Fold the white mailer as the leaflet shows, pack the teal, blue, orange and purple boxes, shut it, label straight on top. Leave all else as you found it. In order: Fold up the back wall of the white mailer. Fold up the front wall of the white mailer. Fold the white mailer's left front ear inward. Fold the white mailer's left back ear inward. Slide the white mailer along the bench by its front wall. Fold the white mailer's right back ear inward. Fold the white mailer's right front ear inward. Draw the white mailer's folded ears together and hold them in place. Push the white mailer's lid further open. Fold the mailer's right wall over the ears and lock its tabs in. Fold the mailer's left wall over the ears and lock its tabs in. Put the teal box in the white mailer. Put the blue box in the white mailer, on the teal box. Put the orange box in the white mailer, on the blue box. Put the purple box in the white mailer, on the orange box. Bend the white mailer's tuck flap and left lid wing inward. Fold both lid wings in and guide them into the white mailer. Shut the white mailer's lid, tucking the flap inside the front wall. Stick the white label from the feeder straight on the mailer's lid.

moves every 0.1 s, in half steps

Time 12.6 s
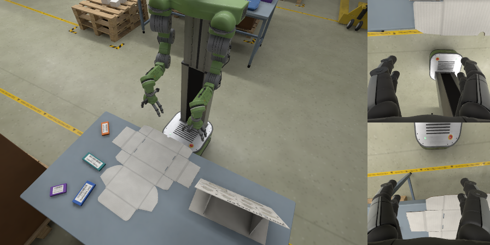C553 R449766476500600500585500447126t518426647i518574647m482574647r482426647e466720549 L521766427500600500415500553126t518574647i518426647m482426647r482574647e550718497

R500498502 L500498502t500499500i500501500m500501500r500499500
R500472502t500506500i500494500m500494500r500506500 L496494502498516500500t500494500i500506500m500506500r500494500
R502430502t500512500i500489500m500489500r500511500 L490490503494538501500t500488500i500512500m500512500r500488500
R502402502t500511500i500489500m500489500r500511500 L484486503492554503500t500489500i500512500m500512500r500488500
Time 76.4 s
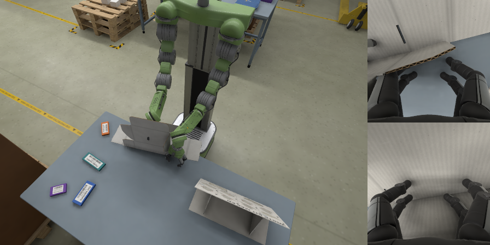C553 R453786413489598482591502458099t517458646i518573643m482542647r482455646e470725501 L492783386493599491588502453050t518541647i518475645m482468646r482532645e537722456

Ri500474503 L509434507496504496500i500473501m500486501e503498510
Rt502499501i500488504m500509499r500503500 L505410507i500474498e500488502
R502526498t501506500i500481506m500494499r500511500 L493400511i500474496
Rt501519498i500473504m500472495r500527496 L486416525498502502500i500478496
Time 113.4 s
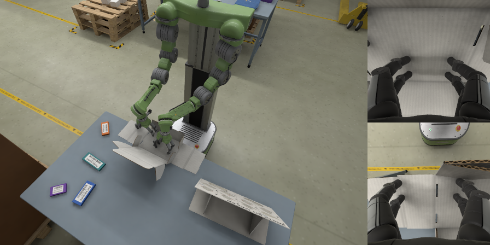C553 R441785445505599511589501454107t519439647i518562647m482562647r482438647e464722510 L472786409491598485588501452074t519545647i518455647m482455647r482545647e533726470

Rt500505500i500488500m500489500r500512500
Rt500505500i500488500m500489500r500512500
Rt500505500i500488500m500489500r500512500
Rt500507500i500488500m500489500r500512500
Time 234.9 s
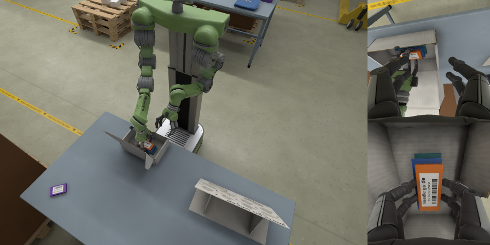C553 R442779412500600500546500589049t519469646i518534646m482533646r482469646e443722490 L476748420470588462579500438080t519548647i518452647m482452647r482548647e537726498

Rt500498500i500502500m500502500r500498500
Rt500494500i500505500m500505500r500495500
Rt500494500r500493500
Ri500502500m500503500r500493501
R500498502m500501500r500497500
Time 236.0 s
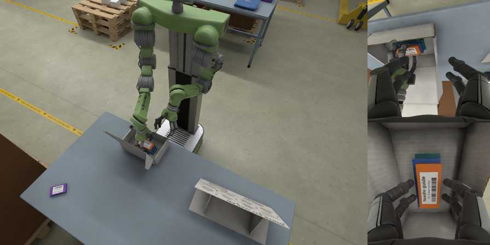C553 R442775413500600499546501589059t519463646i518537646m482537646r482463646e443721490 L474744413469585458580500440080t519548647i518452647m482452647r482548647e535726496

R498426500 L475430399481490512500
R494422499496504500500t500497500i500503500m500503500r500497500 L477428400481488512500
R484420497488516499500t500491500i500508500m500509500r500491500 L483428400481488512500
R474424498480524498500t500489500i500511500m500512500r500488500 L491428401479488512500
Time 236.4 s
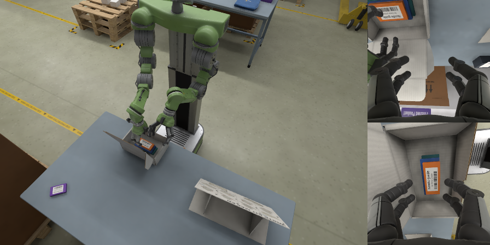C553 R440759411500600493552506585068t519458646i518542646m482541647r482459647e442715490 L469729390465576445584500446080t519548647i518452647m482452647r482548647e525725482

R462430495472534498500t500491500 L505430404479486512500
R452438494466540497500 L521432405481482510500
R450438494462544495500 L540434407481480508500
R448432495463544493500 L558438411481478508500
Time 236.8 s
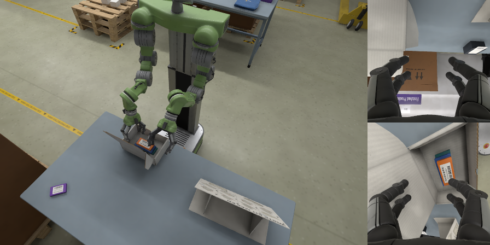C553 R429744409497594467576523561081t519451646i518548646m482548646r482451646e439717498 L475715369468566432591500458080t519548647i518452647m482452647r482548647e520721469

R450426500461542492500 L574444416483478507500
R449422504461542490500 L581448423488476505500
R449416507459542488500 L591454430490476503500
R449410509459540488500 L600460435490476501500
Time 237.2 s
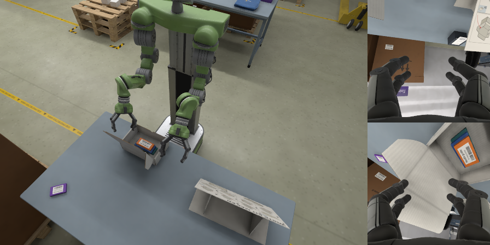C553 R418726409490581442592530526081t519451646i518548646m482549646r482451646e437719507 L494704352478559422596500473080t519548647i518452647m482452647r482548647e522717459

R450406516457538488500 L607468443492474501500
R452400520457538488500 L613474452494474501500
R454396526455536486500 L618482460496474500500
R455392532455534484500 L621490469498474500500
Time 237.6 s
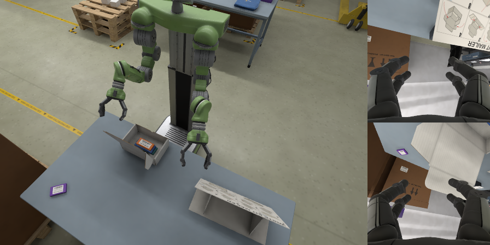C553 R407704413478560423597522490081t519451646i518548646m482549646r482451646e437720513 L518699341493556418600500491080t519548647i518452647m482452647r482548647e527714452

R457390536455530484500 L624498479502474500500
R460394539455528486500 L625502489504474498500
R469406537461524488500 L625508497506474499500
R475424532469518491500 L624516505508474501500
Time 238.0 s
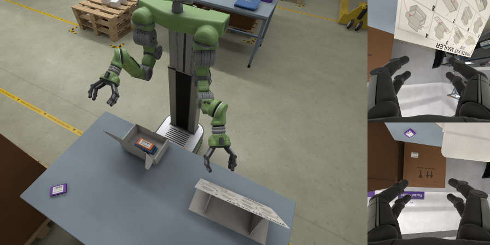C553 R399681420468538413594505467081t519451646i518548646m482549646r482451646e436720517 L546701339508560420600500510080t519548647i518452647m482452647r482548647e534712449

R484448521478512494500 L623522515510474501500
R491470513488506497500 L618528523510476501500
R497486508 L614534532512476501500
R500496504498502500500 L611540540516476503500
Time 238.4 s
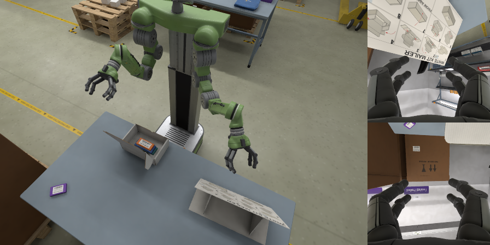C553 R397676422465532412593501463081t519451646i518548646m482549646r482451646e435720517 L569707343519565427597500525080t519548647i518452647m482452647r482548647e541711449

R500500504 L606542548518476506500
R500500504500500500500 L602546553518476506500
L595550563520478506500
L586552568521478508500
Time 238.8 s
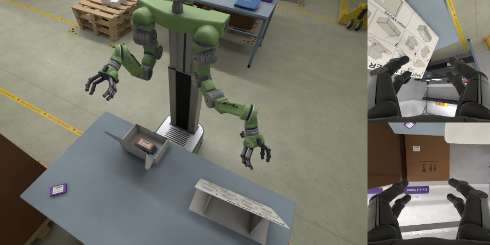C553 R398676422465532412593500463081t519451646i518548646m482549646r482451646e436720517 L594720356527577442590500543080t519548647i518452647m482452647r482548647e548711451

L580556573521478510500
L573558581521478512500
L565562586523480514500
L554564589525480516500
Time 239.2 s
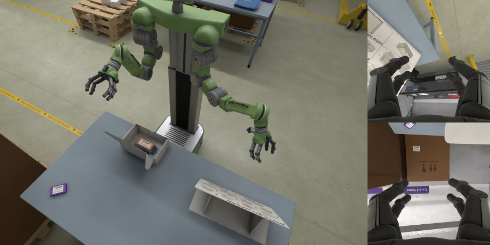C553 R398676422465532412593500463081t519451646i518548646m482549646r482451646e436720517 L610734374526588460583501556080t519548647i518452647m482452647r482548647e553711456

L542566592526480518500
L530568595528482521500
L515570598530484523500
L505572599530484525500
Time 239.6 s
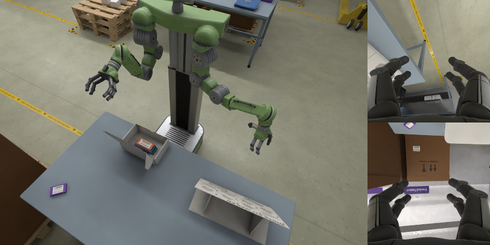C553 R398676422465532412593501463081t519451646i518548646m482549646r482451646e436720517 L615747392517596480575501566080t519548647i518452647m482452647r482548647e556711460

L497572600530484527500
L494568594530486527500
L495542558518492518500
L498512520
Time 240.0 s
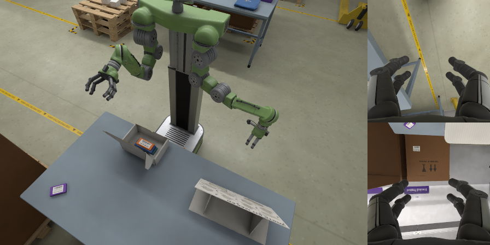C553 R398676422465532412593501463081t519451646i518548646m482549646r482451646e436720517 L614761411500600499568501573080t519548647i518452647m482452647r482548647e558711464

L498498504
hold
Re497506492 Le504508496
hold
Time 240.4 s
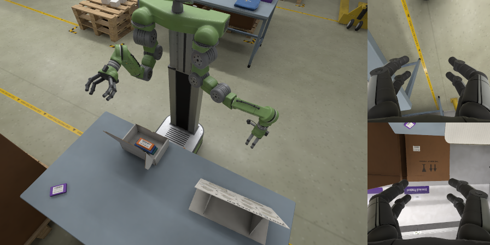C553 R397676422465532412593501463081t519451646i518548646m482549646r482451646e435720517 L614761411500600499568500573080t519548647i518452647m482452647r482548647e558711464

B502499502
B509496507
B519492513
B529488520
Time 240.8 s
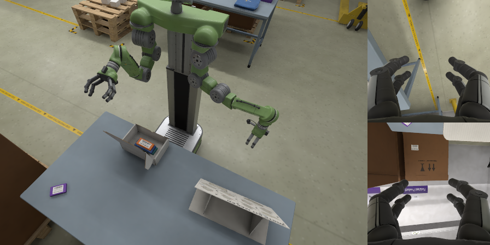C553 R397675417467531411594501465081t519451646i518548646m482549646r482451646e432720512 L614761411500600499566501575080t519548647i518452647m482452647r482548647e556711462

B538484527
B546481533
B551479536
B555478539
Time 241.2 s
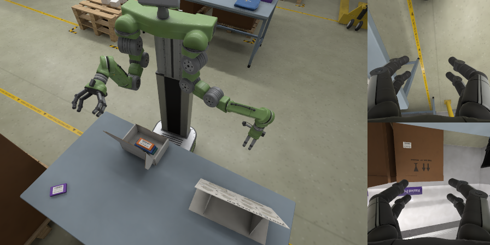C553 R391676392476532408597500475081t519451646i518548646m482549646r482451646e418720493 L607761408500600499559500581080t519548647i518452647m482452647r482548647e547711455

B557477541
B558477542
B556478541
B553479538
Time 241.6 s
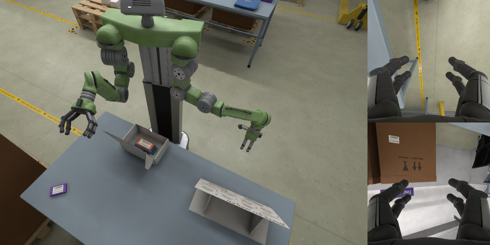C553 R390676361488532406599500488081t519451646i518548646m482549646r482451646e404720466 L602761405500600500548500588080t519548647i518452647m482452647r482548647e536711444

B548480534
B542483530
B533486525
B524490518
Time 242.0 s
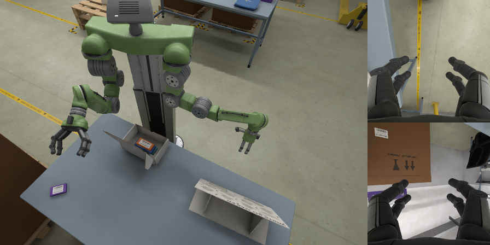C553 R390676341496532405600500496081t519451646i518548646m482549646r482451646e395720444 L598761402501600500540500592080t519548647i518452647m482452647r482548647e529711435

B514494510
hold
hold
hold
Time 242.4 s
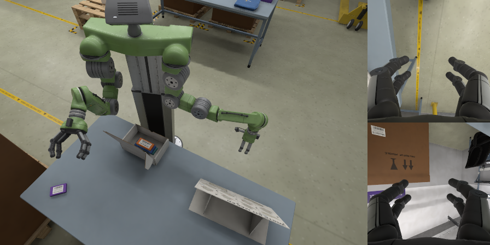C553 R391676339497532405600500497081t519451646i518548646m482549646r482451646e394720440 L598761403500600500539500592080t519548647i518452647m482452647r482548647e528711433

hold
hold
hold
hold
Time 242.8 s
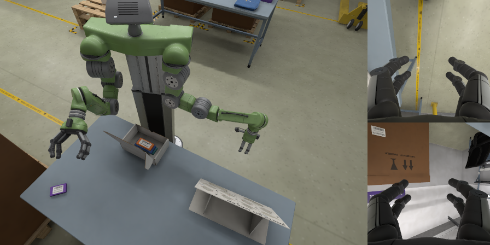C553 R391676339497532405600501497081t519451646i518548646m482549646r482451646e394720440 L598761402500600500539500592080t519548647i518452647m482452647r482548647e528711433

hold
L500498504500500500500
L500498504
R490512497504502498500
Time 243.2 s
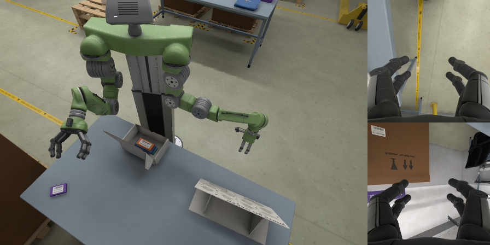C553 R391676339497532405600500497081t519451646i518548646m482549646r482451646e394720440 L598761403500600500539500592080t519548647i518452647m482452647r482548647e528711433

R469554483515510489500
R452590472524518482500
R442604471530520481500
R440604475530522481500
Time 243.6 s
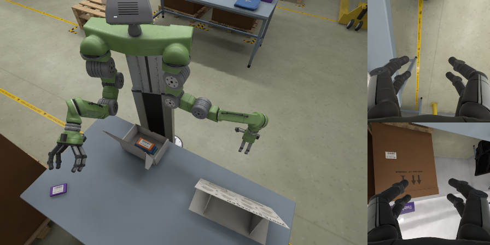C553 R382693334492547412599491486081t519451646i518548646m482549646r482451646e392721440 L598761403500600500539500592080t519548647i518452647m482452647r482548647e528711433

R440604479530524479500 L498498502
R439604485530526479500
R437604488530526479500
R434604492530528479500
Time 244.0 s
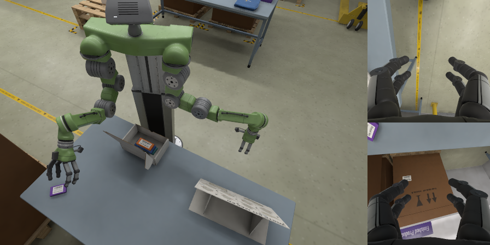C553 R367720329486570430590480462081t519451646i518548646m482549646r482451646e389720436 L598761402500600500539500592080t519548647i518452647m482452647r482548647e528711433

R432602498532530479500
R429600504532532479500
R429600508532534477500
R429598512532536477500
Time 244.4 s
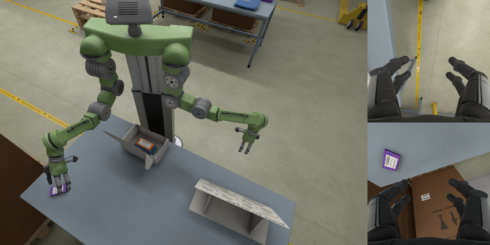C553 R352742330485587453574478436081t519451646i518548646m482549646r482451646e384718429 L598761402500600500539500592080t519548647i518452647m482452647r482548647e528711433

R428594518534538477500
R428590524534540477500
R427584526534540479500
R427582530536540479500
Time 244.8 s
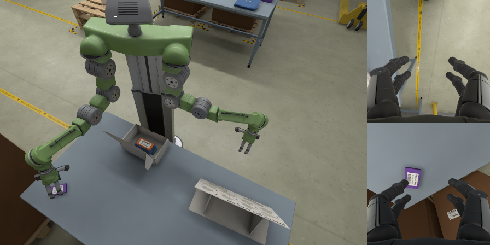C553 R339760335490597478551486415081t519451646i518548646m482549646r482451646e375713418 L598761402500600500539500592080t519548647i518452647m482452647r482548647e528711433

R429574532536542479500
R439560531530536483500
R466532519515520491500
R491508509504506498500
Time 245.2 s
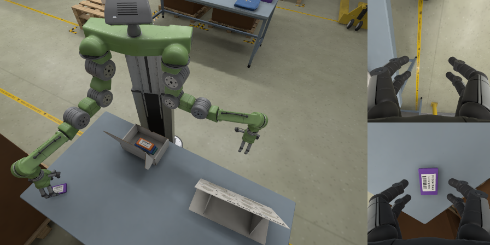C553 R327774341501600500528500404081t519451646i518548646m482549646r482451646e364706408 L597761402501600500539500592080t519548647i518452647m482452647r482548647e528711433

hold
hold
hold
hold
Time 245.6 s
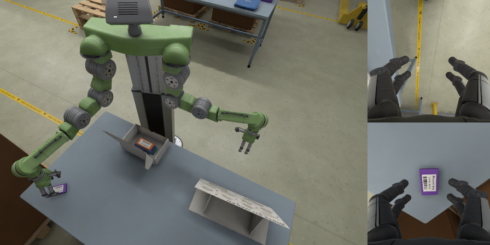C553 R327773341500600500528500404081t519451646i518548646m482549646r482451646e365706408 L598761403500600500539500592080t519548647i518452647m482452647r482548647e528711433

R498500498
R498500498
hold
hold
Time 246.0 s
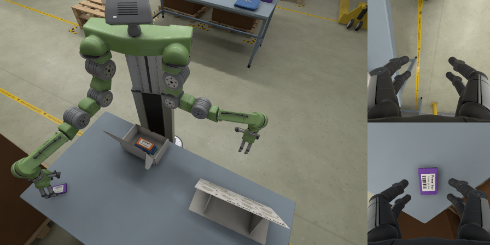C553 R327774341500600500528500404081t519451646i518548646m482549646r482451646e364706408 L598761402500600500539500592080t519548647i518452647m482452647r482548647e528711433

R496520502
R492540499
R492546499
R496542502
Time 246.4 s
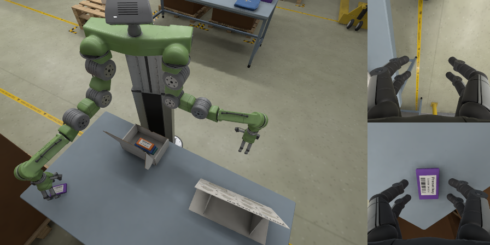C553 R326782340500600501528501404081t519451646i518548646m482549646r482451646e363708407 L598761402500600500539500592080t519548647i518452647m482452647r482548647e528711433

R498536502
R500530502
R500518502
hold
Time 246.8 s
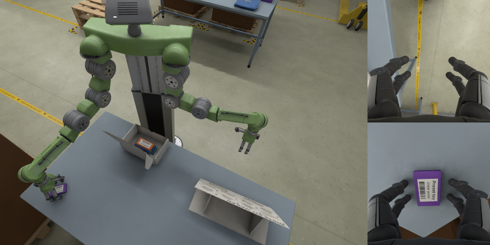C553 R326787340500600500528500404081t519451646i518548646m482549646r482451646e363710406 L598761403500600500539500592080t519548647i518452647m482452647r482548647e528711433

hold
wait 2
R500498504500498500500
hold
hold
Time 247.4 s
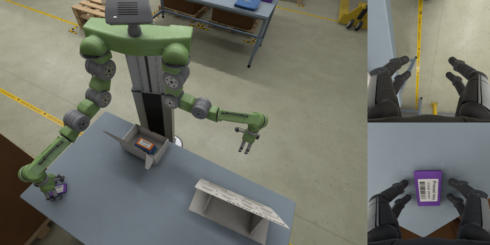C553 R326787341500600500529500404081t519451646i518548646m482549646r482451646e363710406 L598761402500600500539500592080t519548647i518452647m482452647r482548647e528711433

hold
Rt500506500i500495500m500495500r500505500
hold
Ri500494500m500495500r500505500
Rt500503500i500495500m500495500r500505500
Rt500504500i500495500m500495500r500505500
Rt500504500i500495500m500495500r500505500
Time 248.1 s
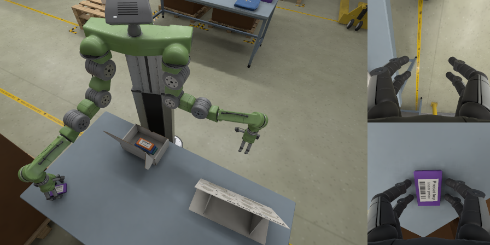C553 R326787341500600500529500404067t519458646i518541646m482542646r482458646e363710406 L598761402500600500539500592080t519548647i518452647m482452647r482548647e528711433

Rt500505500i500495500m500495500r500505500
Rt500505500i500495500m500495500r500505500
Rt500505500i500495500m500495500r500505500
Rt500505500i500495500m500495500r500505500
Rt500505500i500495500m500495500r500505500
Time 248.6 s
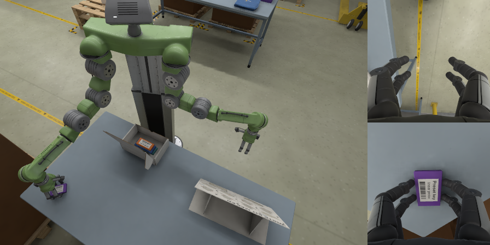C553 R326787341500600500529500404052t519466647i518534646m482534646r482466646e363710406 L598761402500600500539500592080t519548647i518452647m482452647r482548647e528711433

Rt500505500i500495500m500495500r500505500
Rt500502500i500496500m500496500
Rt500508498i500487497m500487497r500512497
Rt500515496i500478494m500478494r500521494
Rt500517495i500475493m500476493r500524493
Rt500516496
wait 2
R502466502498500502500
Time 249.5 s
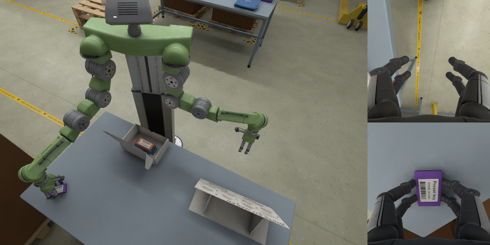C553 R326787341500600500529500404048t519468646i518532646m482532646r482468646e363710406 L598761402500600500539500592080t519548647i518452647m482452647r482548647e528711433

R508434499496498502500e513496513
R523414492488496505500
R540408483479492510500
R558404477471486515500
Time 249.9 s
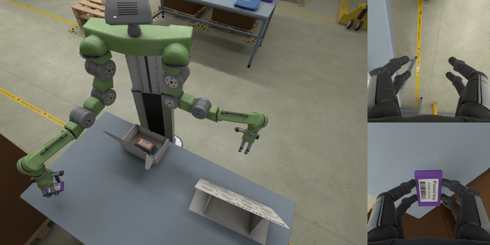C553 R332768337494599488533490406048t519468646i518532646m482532646r482468646e369710412 L598761403501600500539500592080t519548647i518452647m482452647r482548647e528711433

R573404472464484517500
R579404473460484517500
R576402477461482515500
R576398483461482513500
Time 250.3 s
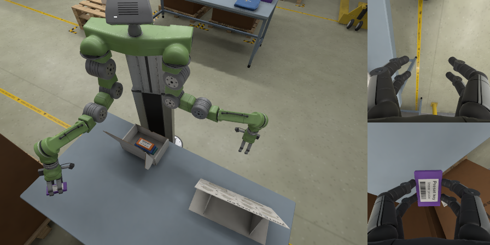C553 R348746331485590458547470417048t519468646i518532646m482532646r482468646e381715424 L598761403500600500539500592080t519548647i518452647m482452647r482548647e528711433

R573396488461484513500
R573396494461484511500
R570394500463484509500
R568392506465486507500
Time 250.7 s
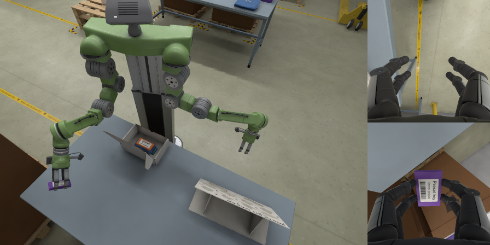C553 R364723329484573433559453434048t519468646i518532646m482532646r482468646e388717434 L598761403500600500539500592080t519548647i518452647m482452647r482548647e528711433

R567392512465486507500
R563394518465486505500
R560392521466486503500
R560392525468486503500
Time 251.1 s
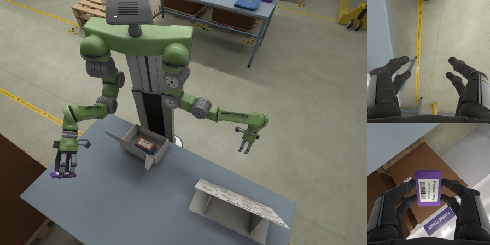C553 R378699332489553416567441455048t519468646i518532646m482532646r482468646e392718441 L598761402500600500539500592080t519548647i518452647m482452647r482548647e528711433

R558392529468486503500
R553392533468486503500
R549400535470488501500
R530436525480492500500
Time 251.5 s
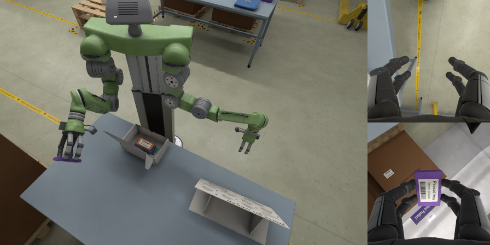C553 R390677338496533406571435475048t519468646i518532646m482532646r482468646e394717444 L598761402500600500539500592080t519548647i518452647m482452647r482548647e528711433

hold
hold
hold
hold
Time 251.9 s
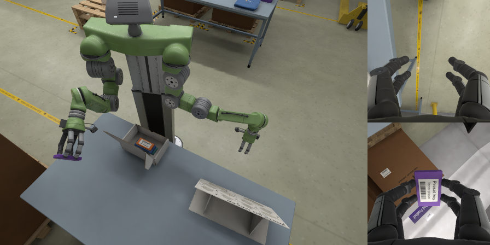C553 R391676338497531405572435476048t519468646i518532646m482532646r482468646e394718444 L598761402500600500539500592080t519548647i518452647m482452647r482548647e528711433

hold
Re500510480 B498501498
B491506493
B480512485
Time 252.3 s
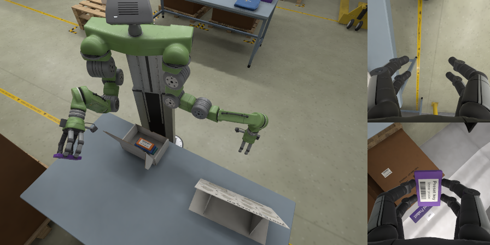C553 R390676339496532405571434475048t519468646i518532646m482532646r482468646e395718445 L598761402501600500540500592080t519548647i518452647m482452647r482548647e529711433

Re500508482 B470518477
B462524471
Re497504484 B455529466
B450532462
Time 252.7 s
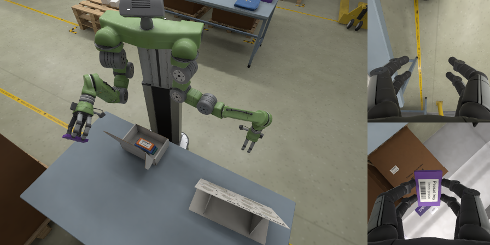C553 R392675364487531406569434469048t519468646i518532646m482532646r482468646e404719463 L605761405501600500549500587080t519548647i518452647m482452647r482548647e537711441

B447534459
B446535458
B447535458
B449533460
